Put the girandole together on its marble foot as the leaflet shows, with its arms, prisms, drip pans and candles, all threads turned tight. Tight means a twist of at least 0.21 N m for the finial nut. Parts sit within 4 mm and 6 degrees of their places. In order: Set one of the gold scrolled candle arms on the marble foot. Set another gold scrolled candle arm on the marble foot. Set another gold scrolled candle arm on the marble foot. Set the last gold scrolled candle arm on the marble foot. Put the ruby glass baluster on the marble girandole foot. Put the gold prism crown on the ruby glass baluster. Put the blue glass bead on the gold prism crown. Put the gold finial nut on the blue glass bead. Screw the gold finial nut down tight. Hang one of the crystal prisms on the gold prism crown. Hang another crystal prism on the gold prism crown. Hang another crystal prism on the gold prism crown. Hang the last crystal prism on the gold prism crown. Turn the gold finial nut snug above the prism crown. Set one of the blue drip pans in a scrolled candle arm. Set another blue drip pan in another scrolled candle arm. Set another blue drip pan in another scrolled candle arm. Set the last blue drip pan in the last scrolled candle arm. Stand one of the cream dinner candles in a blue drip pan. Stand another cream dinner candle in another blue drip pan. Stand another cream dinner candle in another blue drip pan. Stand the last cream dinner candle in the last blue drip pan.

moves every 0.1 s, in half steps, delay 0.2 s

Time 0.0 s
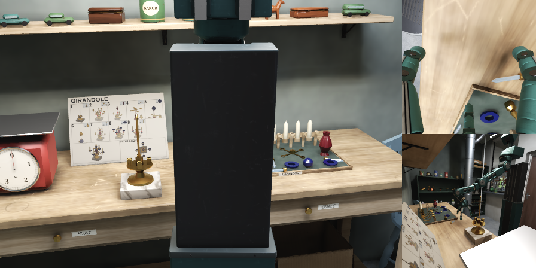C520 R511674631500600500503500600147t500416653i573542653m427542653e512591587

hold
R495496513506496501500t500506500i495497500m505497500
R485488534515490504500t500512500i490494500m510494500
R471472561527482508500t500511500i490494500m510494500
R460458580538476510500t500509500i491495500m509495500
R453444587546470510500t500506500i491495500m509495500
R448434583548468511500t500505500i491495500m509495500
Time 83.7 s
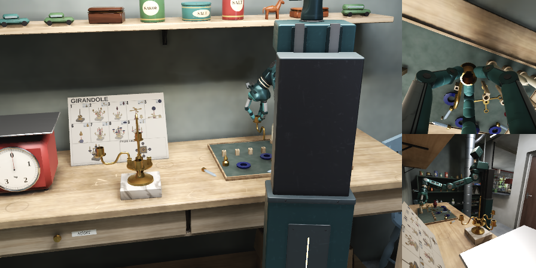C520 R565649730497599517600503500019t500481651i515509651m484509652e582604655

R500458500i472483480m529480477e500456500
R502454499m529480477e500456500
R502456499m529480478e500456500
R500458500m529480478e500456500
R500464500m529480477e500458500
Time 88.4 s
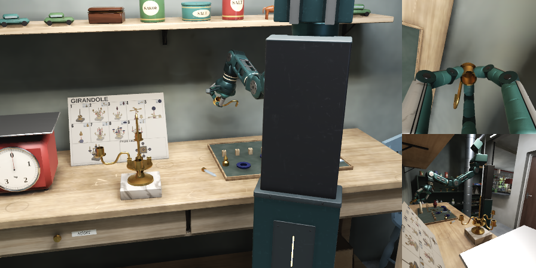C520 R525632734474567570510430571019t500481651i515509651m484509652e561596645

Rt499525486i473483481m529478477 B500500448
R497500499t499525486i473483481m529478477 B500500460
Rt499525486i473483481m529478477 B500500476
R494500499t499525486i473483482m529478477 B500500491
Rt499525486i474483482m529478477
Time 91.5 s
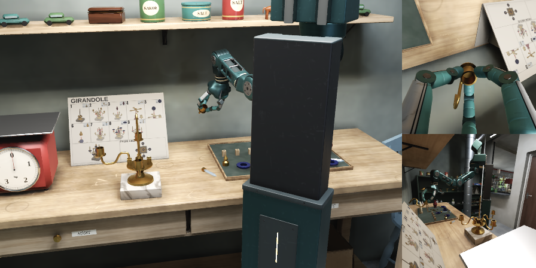C520 R502634709448578534423439520019t500481651i515509652m484509652e551595637

R441490424504442478500i474483482m528478477
R446488423504442478500i474483482m528478477
R450486423504442478500i474483482m528478477
R456484424504442478500i474483482m528478477
R460480423504444478500i474483482m528478477
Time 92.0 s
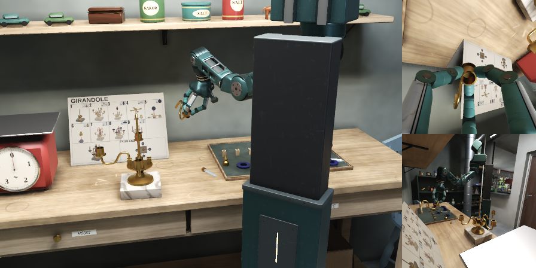C520 R486632689453588510414457473019t500481651i515509652m484509652e539593630

R465478423505444475500i474483482m528478477
R469478422505444475500i474483482m528478477
R475478423504444473500i474483482m528478477
R479478422503446472500i474483482m528478477
R484478422504446471500i474483482m528478477
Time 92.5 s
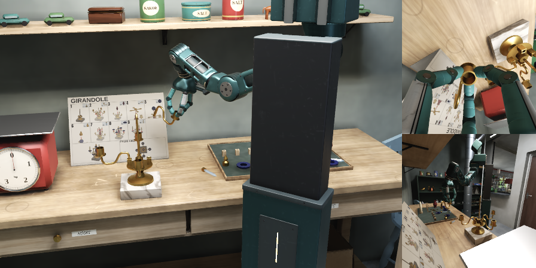C520 R476627668473596493432476431019t500481651i515509652m484509652e528590621

R488478421503446469500i474483482m528477477
R493486418500446468500i474483482m528477477
R498496415496448466500t499525485i474483482m528477477
R502518417495458467500t499525485i474483482m528477477
R506540423491468472500i474483482m528477477
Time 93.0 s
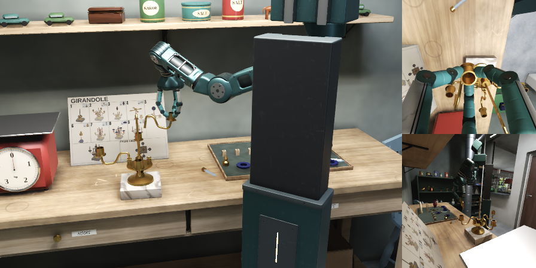C520 R472622647505599490470492405019t500481651i515509652m484509652e519588608

R509552446490480482500i474483482m528477477
R507550474493492490500t499525486i474483482m528477477
R504534492t499525486i474483482m528477477
Rt499525486i474483482m528477477
R500502500i474483482m528477477
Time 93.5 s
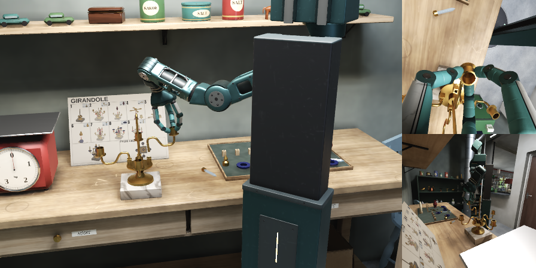C520 R474632630529595488493490401019t500481651i515509652m484509652e517592598

Ri474483482m528477477
Ri474483482m528477477
R498502501i474483482m528477477
R496508501499500498500i474483482m528477477
R497512499i474483482m528477477
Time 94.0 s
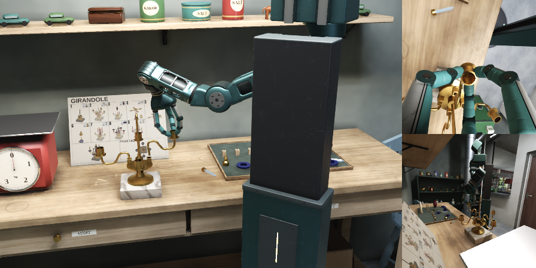C520 R474634630529595488493490401019t500481651i515509652m484509652e517593598

R497508499t499525485i474483482m528477476
R499506503t499525485i474483482m528477476
R501504504t499525486i474483482m528477477
R504506502503500501500t499525486i475483482m528477477
R507510496506500501500t499525485i475483482m528477476
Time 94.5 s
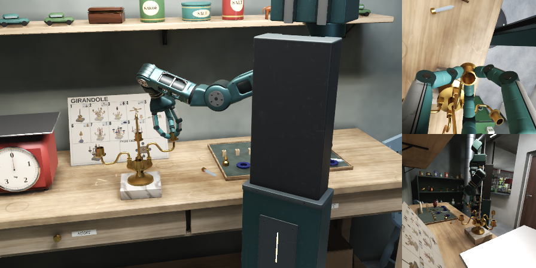C520 R474636630530595487493489401019t500481651i515509652m484509652e516592598

R508514490511500502500t499525485i474483482m528477477
R508518487516500502500t499525485i474483482m528477477
R507520486517498500500t499525485i474483482m528477477
R507520488516498502500t499525485i474483482m528477477
R504522492510500501500i474483482m528477477
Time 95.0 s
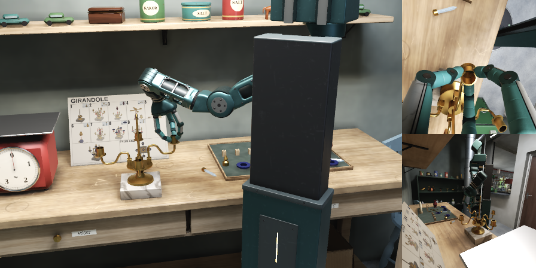C520 R475640629528596496493498400020t500481651i516509652m484509652e519599594

R503524498t499525485i474483481m528477477
R502518499t499525485i474483481m528477477
R502510499t499525485i474483481m528477477
Rt499525486i474483481m527478478
Rt499525486i474483481m527478478
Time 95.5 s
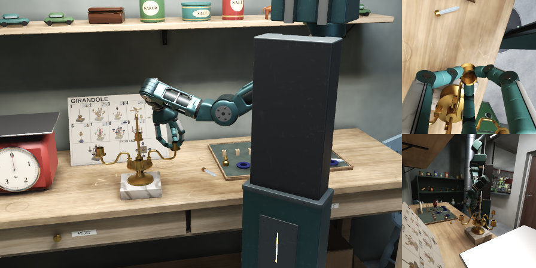C520 R476644628528596502494504400020t500481651i516509652m485509651e521602592

Rt499524486i475483482m527480479
Rt500512494i487491493m513489492
Rt500499500i499500500m501500500
Ri501500500m499500500
Rt500499500i501501500m499501500
Rt500499499i501501499m499501499
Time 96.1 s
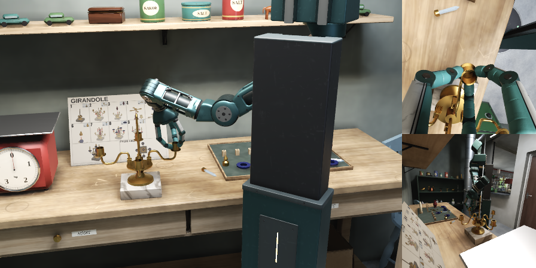C520 R476645628528596502494504400023t500479652i517510653m484509652e521603592

Rt500498500i502501499m498501500
Rt500495500i505503499m495503500
Rt500495501i505503500m495503501
Rt500497501i503502500
hold
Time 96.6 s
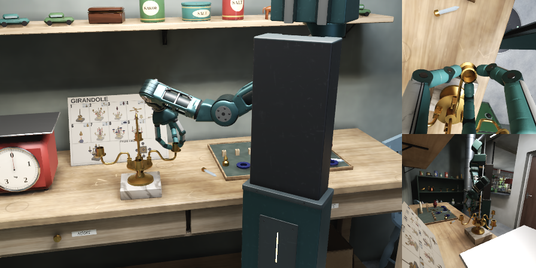C520 R476645628528596502494504400032t500475652i521512652m480512652e521602592

R498486501
R496464501m498501500
R497438509500502500500t500496500i503502500m496502500
R500418524501504502500
R515420558501508504500
